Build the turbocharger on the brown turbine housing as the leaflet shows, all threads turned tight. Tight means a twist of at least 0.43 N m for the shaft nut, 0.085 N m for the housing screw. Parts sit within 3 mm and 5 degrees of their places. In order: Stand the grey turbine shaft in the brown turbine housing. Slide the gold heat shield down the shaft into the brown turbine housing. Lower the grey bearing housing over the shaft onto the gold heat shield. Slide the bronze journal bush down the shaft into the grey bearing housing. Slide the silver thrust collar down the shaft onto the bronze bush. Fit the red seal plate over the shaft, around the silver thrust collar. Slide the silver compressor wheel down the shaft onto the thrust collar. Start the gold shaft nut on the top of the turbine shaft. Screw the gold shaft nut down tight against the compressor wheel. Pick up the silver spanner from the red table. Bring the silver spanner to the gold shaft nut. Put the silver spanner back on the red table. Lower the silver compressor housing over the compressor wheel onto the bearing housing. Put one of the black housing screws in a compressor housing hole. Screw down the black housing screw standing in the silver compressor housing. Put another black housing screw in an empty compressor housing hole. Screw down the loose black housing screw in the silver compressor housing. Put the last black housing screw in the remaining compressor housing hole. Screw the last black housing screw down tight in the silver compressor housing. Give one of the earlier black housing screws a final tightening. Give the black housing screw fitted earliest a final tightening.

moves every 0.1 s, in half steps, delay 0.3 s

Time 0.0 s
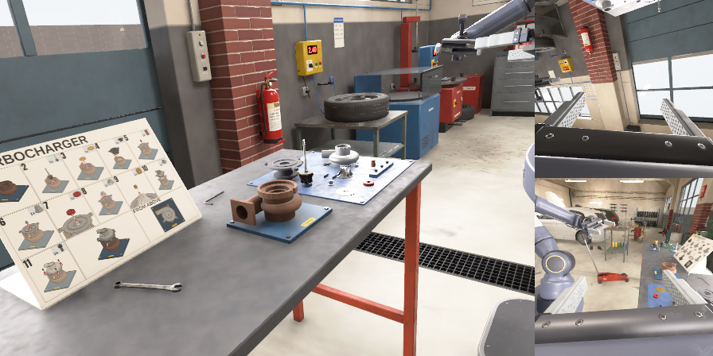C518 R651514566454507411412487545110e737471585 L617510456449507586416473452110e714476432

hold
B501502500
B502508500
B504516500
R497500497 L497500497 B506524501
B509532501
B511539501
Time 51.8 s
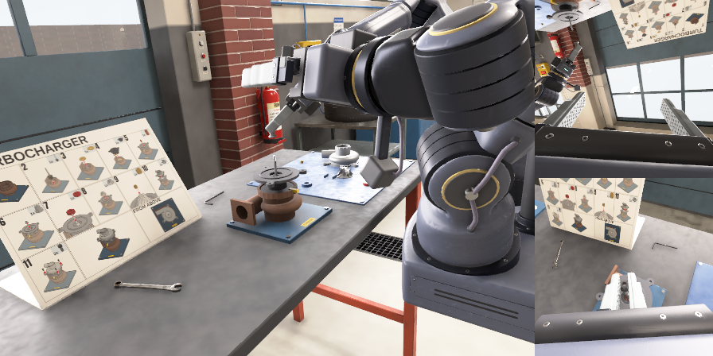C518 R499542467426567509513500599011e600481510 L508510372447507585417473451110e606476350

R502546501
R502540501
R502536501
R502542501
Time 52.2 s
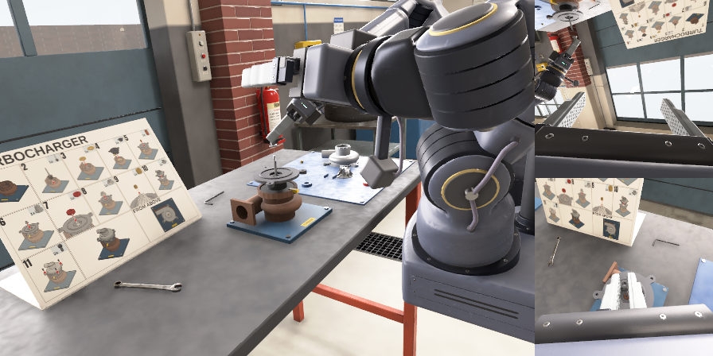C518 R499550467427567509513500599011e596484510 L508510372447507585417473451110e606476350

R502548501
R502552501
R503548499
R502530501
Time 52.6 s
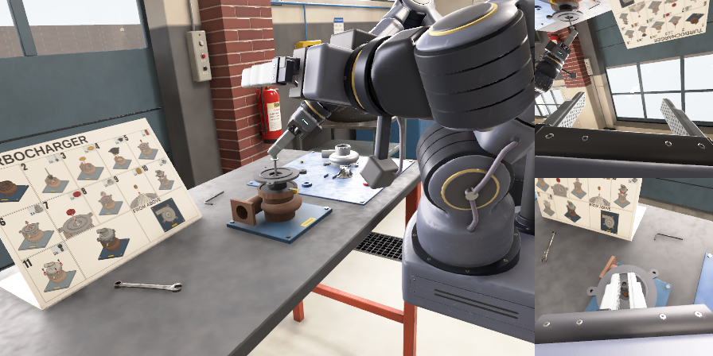C518 R499559467426567509513500599011e592487511 L508510372447507585417473451110e606476350

hold
hold
hold
hold
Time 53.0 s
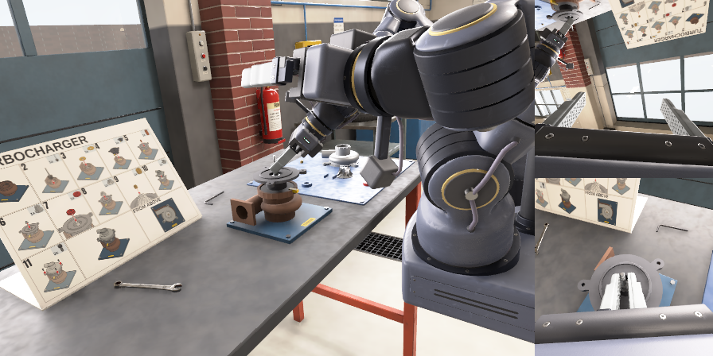C518 R499567467426567509513500599011e589490512 L508510372447507585417473451110e606476350

hold
R502496501
hold
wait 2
R502498501500500500511
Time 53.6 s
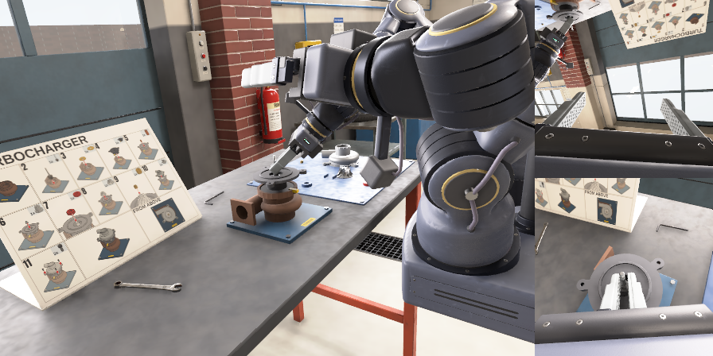C518 R499567467426567509513500599011e589490512 L508510372447507585417473451110e606476350

hold
hold
R502498501
hold
hold
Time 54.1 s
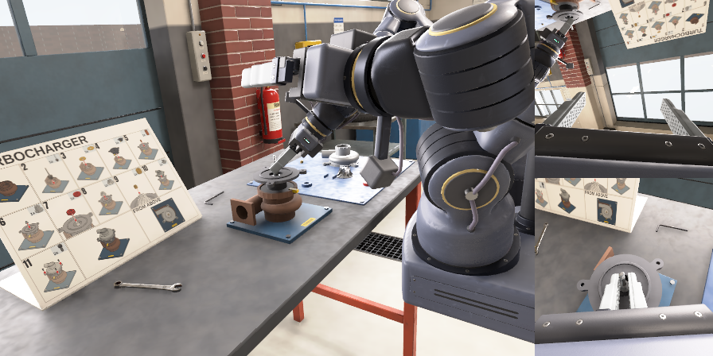C518 R499567467427567509513500599022e589490512 L508510372447507585417473451110e606476350

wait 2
R503470499
R504438502500500500525e531474493
R510408506500506500500e550460489
R524404516500514500500e559454483
R554432536502530501500e563452479
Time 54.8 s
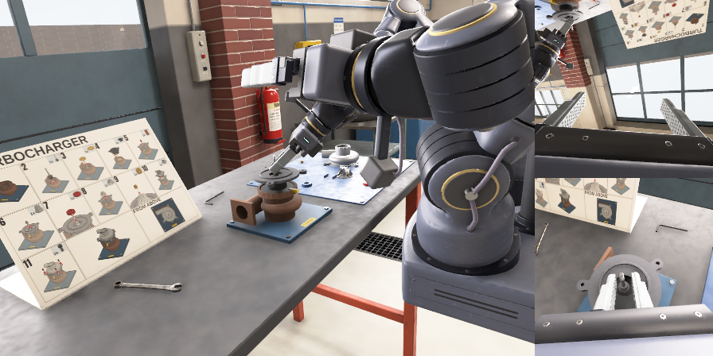C518 R499563467427567509513500599022e592487512 L508510372447507585417473451110e606476350

R582476558500546500500
R597518569500556500500
R598536571500558500500
R597546569500558500500
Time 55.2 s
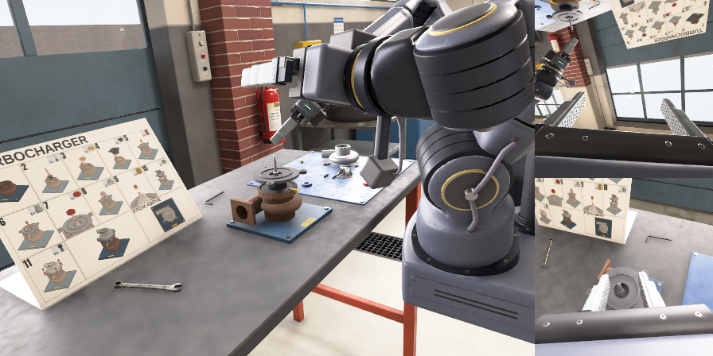C518 R506548472429567520527500596047e604478508 L508510372447507585417473451110e606476350

R598546567500556500500
R600546566500556500500
R604546567501558498500e495502502
R604548567501558498500e490508509
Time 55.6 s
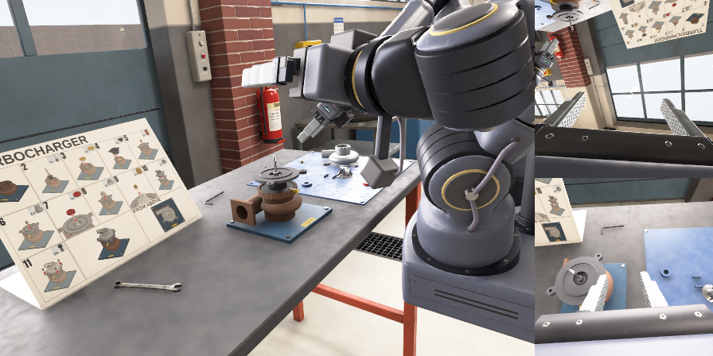C518 R526555486442567546562500578047e609475505 L508510372447507585417473451110e606476350

R601550564501556498500
R598556561500554500500
R591562553500550500500
R573578543500540500500
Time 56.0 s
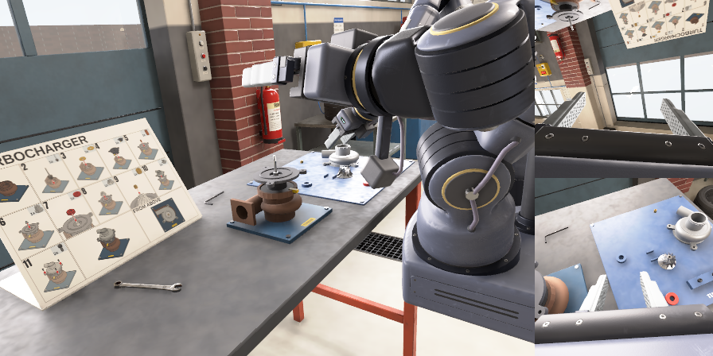C518 R546564500464567565587500549047e609475506 L508510372447507585417473451110e606476350

R554588531501530498500
R532584518501518498500e425564534
R513566505
R504536500
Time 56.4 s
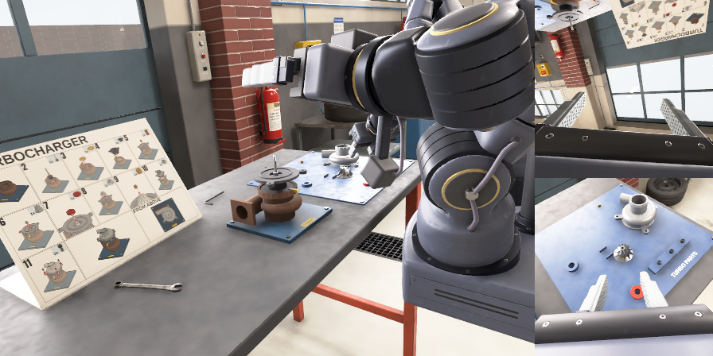C518 R563578510486567573598500519047e599482510 L508510372447507585417473451110e606476350

R503512499
hold
hold
R502510501
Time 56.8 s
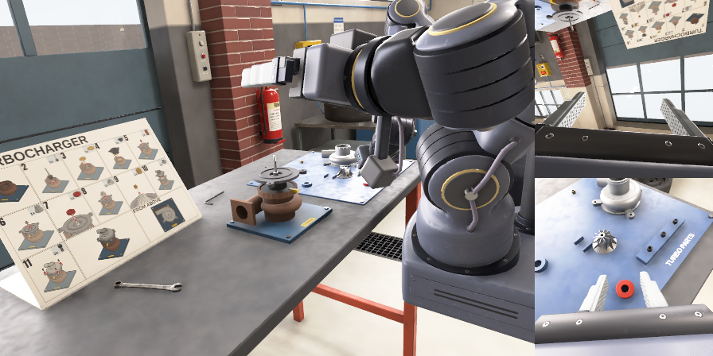C518 R565589511490567574599500513047e591490514 L508510372447507585417473451110e606476350

R500522500
R500528500
R500524500
R502514501
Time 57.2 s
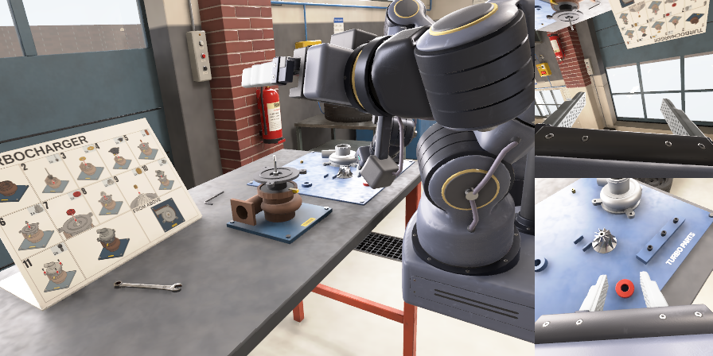C518 R566591511490567574599500513047e589492514 L508510372447507585417473451110e606476350

R502506501
hold
R502500501500500500479
hold
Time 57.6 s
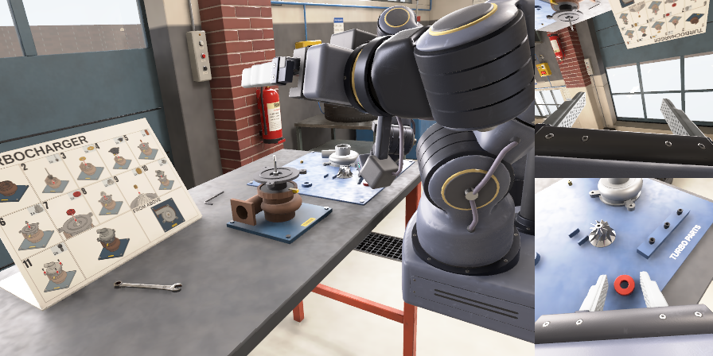C518 R565595511490567574599500513047e586495515 L508510372447507585417473451110e606476350

hold
hold
hold
hold
hold
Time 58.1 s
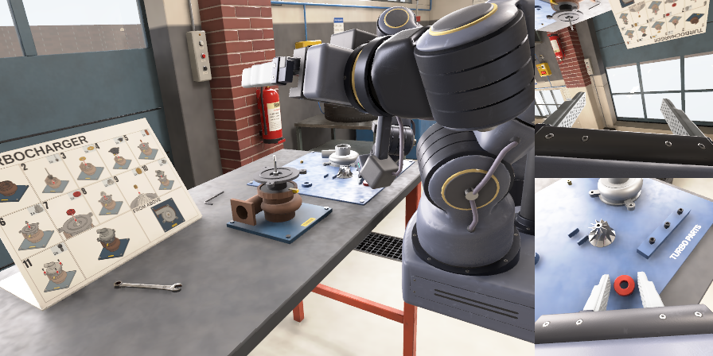C518 R565595512490567574599500513030e586495515 L508510372447507585417473451110e606476350

hold
R497474497
R489448491500494500500
R464434476499480502500
R437434463499466502500
R420438453500456500500e529464477
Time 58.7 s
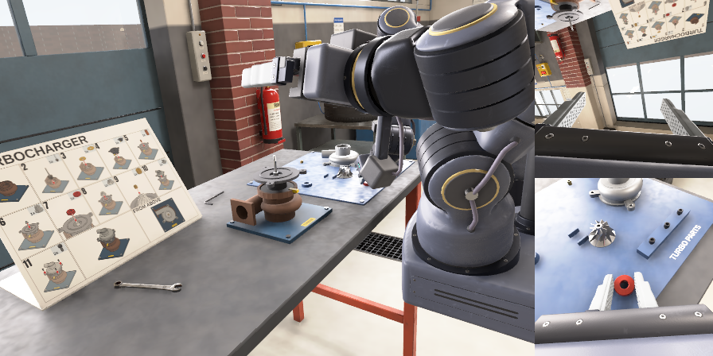C518 R565592511490567574599500514030e590490513 L508510372447507585417473451110e606476350

R414442447500452500500e527472483
R414444447500452500500e526476485
R413444444500452500500e527478487
R415444445499452502500
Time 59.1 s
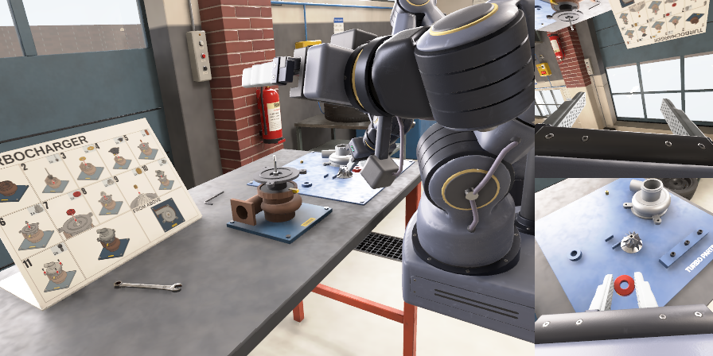C518 R552579503473567569593499538030e597482509 L508510372447507585417473451110e606476350

R415444445499450502500
R417444446499452502500
R415444443500452500500
R417444444500452500500
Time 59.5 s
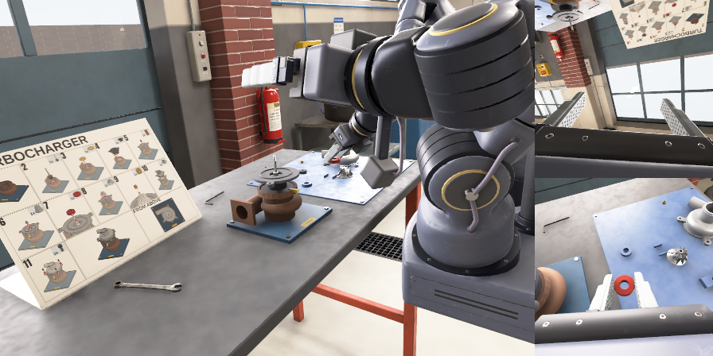C518 R534568492451567555575500566030e602478506 L508510372447507585417473451110e606476350

R418444442499452502500
R418444442499452502500e495510513
R422450443499452502500
R431474452500458500500
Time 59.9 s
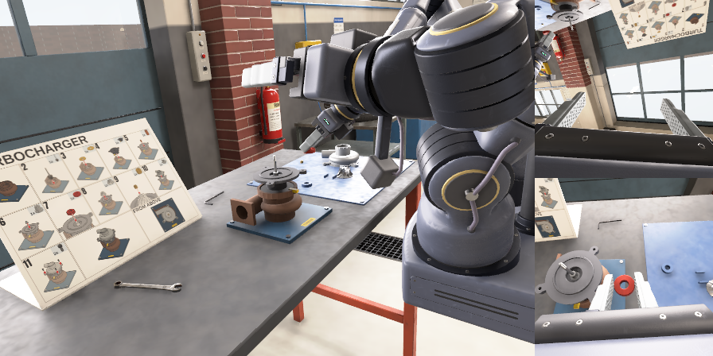C518 R516556480435567536548500588030e603477506 L508510372447507585417473451110e606476350

R448506463500468500500
R471540477500480500500
R490562492
R503566499
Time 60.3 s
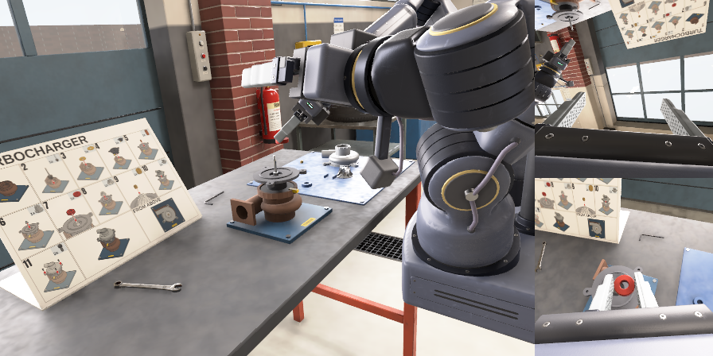C518 R501549469428567514519500598030e598482508 L508510372447507585417473451110e606476350

R503554499
R504532502
hold
hold
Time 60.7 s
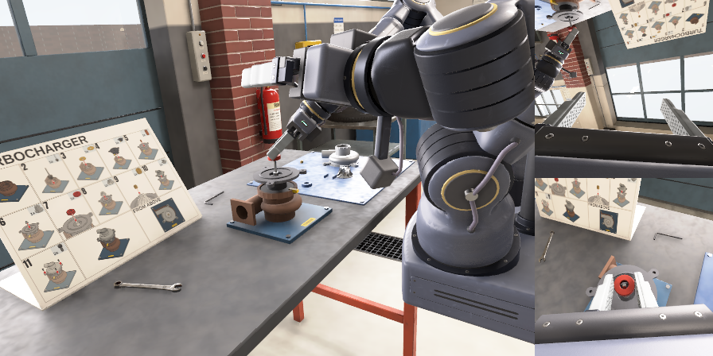C518 R498560467427567510513500599030e592486510 L508510372447507585417473451110e606476350

R502498501
R500500500
R500508500
R502516501
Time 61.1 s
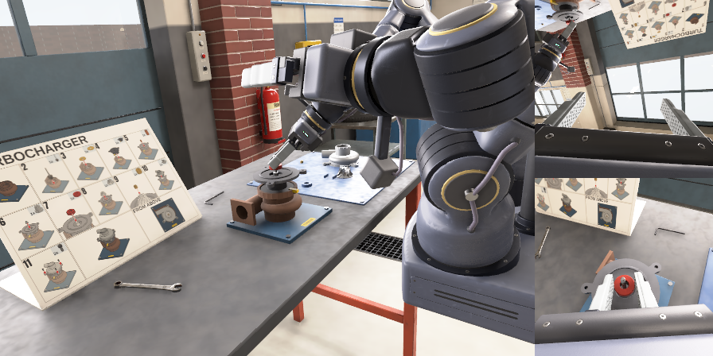C518 R499563467427567510514500599030e591487510 L508510372447507585417473451110e606476350

R502518501
R502516501
hold
hold
